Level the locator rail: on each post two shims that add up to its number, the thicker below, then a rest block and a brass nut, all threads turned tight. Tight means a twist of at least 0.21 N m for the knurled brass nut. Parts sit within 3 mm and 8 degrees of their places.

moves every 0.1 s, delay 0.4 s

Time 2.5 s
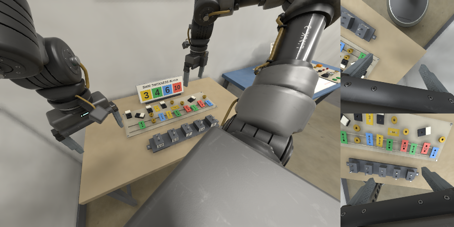C546 R529574378500600500569500572110e580492343 L449574297500600500431500428110e418484243 E454546

hold
B500500498
B500500492
B500500483
B501500475
R502500500 B501500467
B501500460
L501500500 B501500452
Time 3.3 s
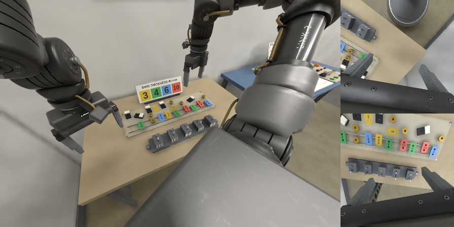C546 R529574378500600500569500572110e580492343 L449574297500600500431500428110e418484243 E454546

R501500499 B501500446
B502500440
B502500434
R501500500 B502500429
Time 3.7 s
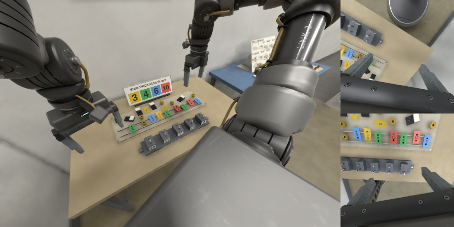C546 R529574378500600500569500572110e580492343 L449574297500600500431500428110e418484243 E454546

B502500426
L501499500 B502500422
B502500419
B502500419
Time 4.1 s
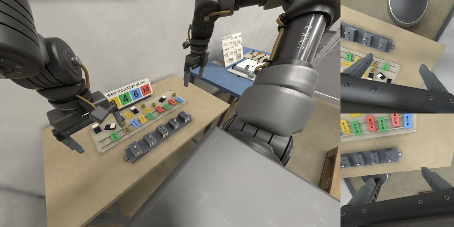C546 R530574378500600500569500572110e580492343 L449574297500600500431500428110e418484243 E454546

B502500418
B502500417
R500499499 B502500417
B502500418
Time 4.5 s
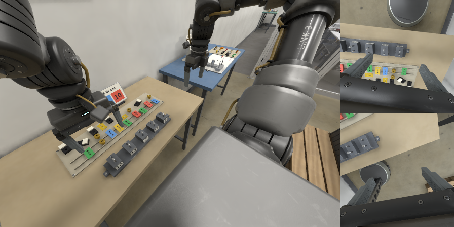C546 R530574378500600500569500572110e580493343 L450574297500600500431500428110e418484243 E454546

B502500422
B502500424
B502500430
B502500433
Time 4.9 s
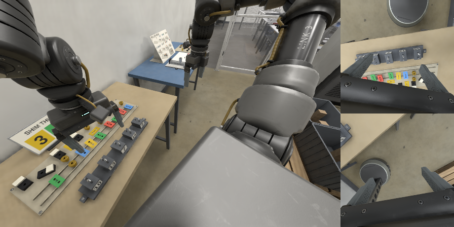C546 R530574378500600500569500572110e580493342 L450574297500600500431500428110e418484243 E454546

B501500438
R499500500 B501500444
L500500499 B501500451
B501500459
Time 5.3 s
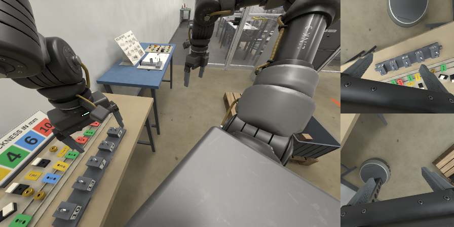C546 R530574378500600500569500572110e580493342 L450574297500600500431500428110e418484243 E454546

B501500466
R498499499 L498500499 B501500474
B501500482
R498499500 L499500499 B501500490
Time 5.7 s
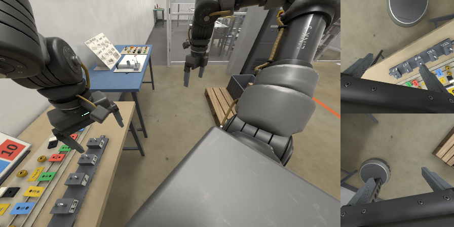C546 R529574378500600500569500572110e580493343 L449574297500600500431500428110e418484243 E454546

B504500497
B515500500
B530500501
B541500500
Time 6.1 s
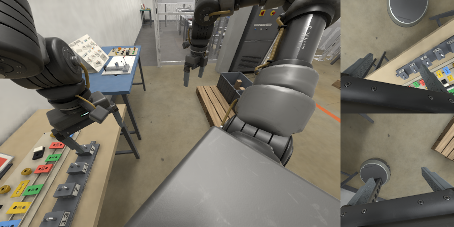C546 R529574378500600500569500572110e580492343 L449574297500600500431500428110e418484243 E454546

B543500500
B535500500
B520500499
B506500503
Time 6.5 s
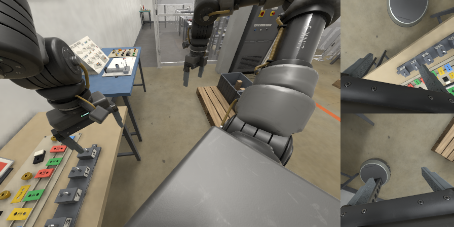C546 R529574378500600500569500572110e579492344 L449574297500600500431500428110e417484244 E454546

B500500513
B500500527
B501500540
R493503504 L493503503 B503500551
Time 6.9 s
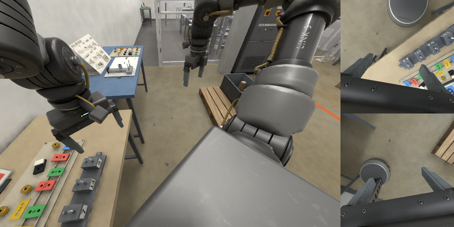C546 R529575378501600499569500572110e581492341 L450575296501600499431500428110e419484241 E454546

R495501502 B504500560
B503500567
R501498497 B503500573
R500499497 B503500575
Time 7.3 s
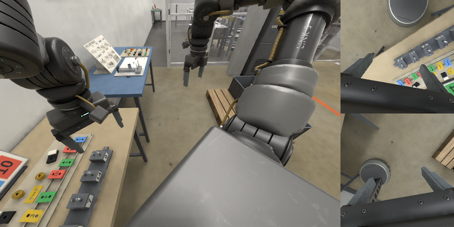C546 R529575378500600500569500572110e580492342 L449574296500600500431500428110e418484242 E454546

L499500500 B503500576
B503500575
B504500570
B504500565
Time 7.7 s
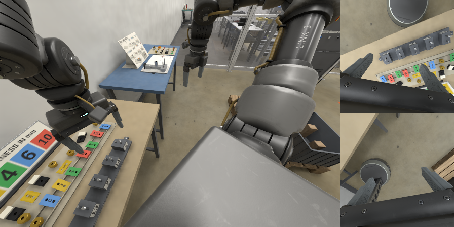C546 R528574378500600500569500572110e579492344 L449574297500600500431500428110e417484243 E454546

B503500556
R501499499 B502500545
B501500534
R502500500 B501500521
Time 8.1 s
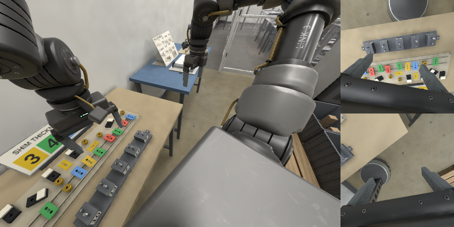C546 R528574378500600500569500572110e579492343 L449574296500600500431500428110e418484242 E454546

R503500500 B501500509
L502500501
hold
hold
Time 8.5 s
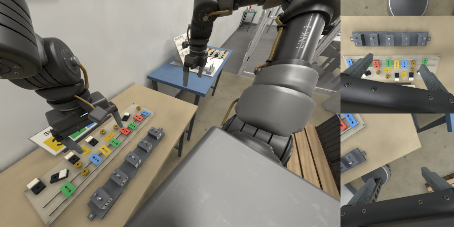C546 R529574378500600500569500572110e580492343 L449574296500600500431500428110e418484243 E454546

hold
hold
R500502500 L500502500
R500509500e500509500 L500509500e500509500
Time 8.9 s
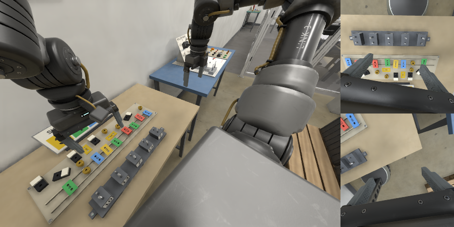C546 R529574378500600500569500572110e580492343 L449574297500600500431500428110e418484243 E454546

R500517500e500518500 L500517500e500518500
R500523500e500523500 L500523500e500523500
R500523500e500522500 L500523500e500522500
R500521499e500521500 L500521499e500521499
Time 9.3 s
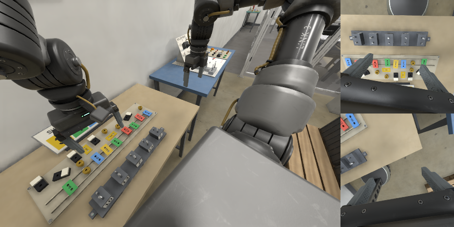C546 R529575378500600500569500572110e580493343 L449575297500600500431500428110e418485243 E454546

R500513499e499515499 L500513499e500515498
hold
hold
hold
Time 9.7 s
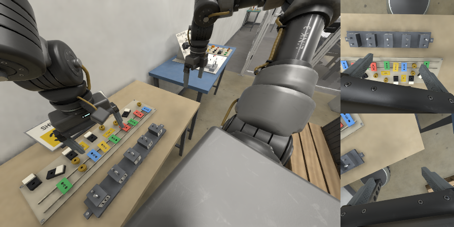C546 R529575378500600500569500572110e580493343 L450575297500600500431500428110e418485243 E454546

hold
hold
E505501
E527503
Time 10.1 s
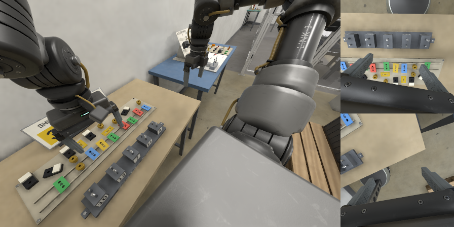C546 R529574378500600500569500572110e580492343 L449574297500600500431500428110e418484243 E454546

E559507
E590511
E609513
E608513
E588511
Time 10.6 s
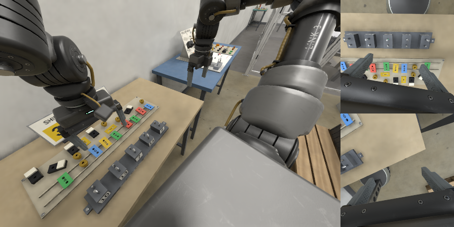C547 R543574375500600500576500565110e590492335 L456574301500600500424500435110e419484251 E459547

E554507
hold
hold
hold
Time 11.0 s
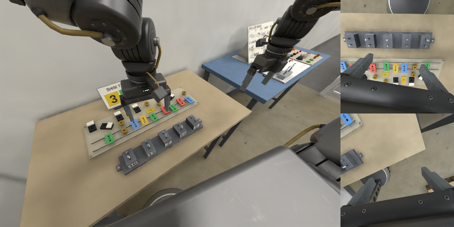C550 R601573343500600500597500526110e627491286 L491573314500600500403500474110e436483284 E485550

hold
hold
hold
hold
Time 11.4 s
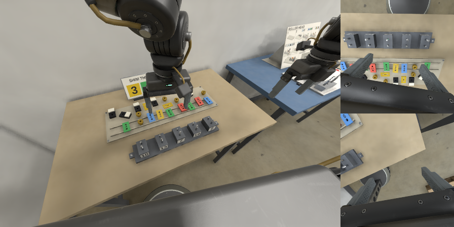C550 R611573333500600500598500517110e631491275 L499573315500600500402500483110e442483290 E490550

R500500501
R501499502501498501500
R501499502502496502500
R502499503503494503500 L500500500
R503499504505492503500 L500500500
R504498506506490504500
R504498507507488504500
R505498508509487505500e512511487
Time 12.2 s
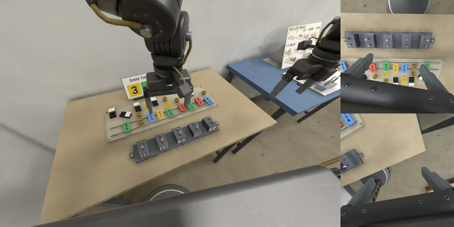C550 R611573334498600502598502521110e633492274 L499573315500600500402500483110e442483290 E490550

R505498510510485505500
R505497511512482505500
R504497513514481504500
R504497515516480504500
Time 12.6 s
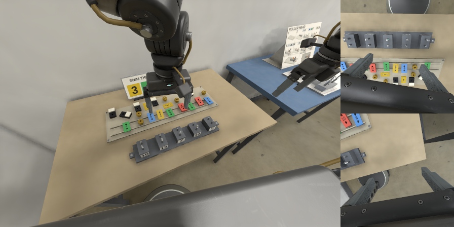C550 R613572337491599510593505537110e638496269 L499573315500600500402500483110e442483290 E490550

R504496516517478503500
R503496518519477502500
R501497519520477501500
R500499520522476501500
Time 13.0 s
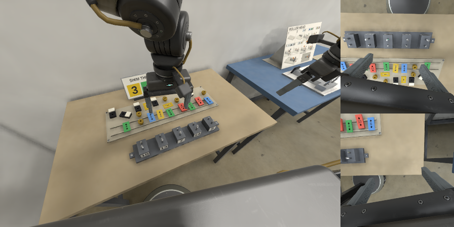C550 R615571342480595524580502560110e645505263 L499573315500600500402500483110e442483290 E490550

R498503520523476500500
R495508520522477500500e513543501
R489514518519478501500e510545508
R481521517516479502500e507548515
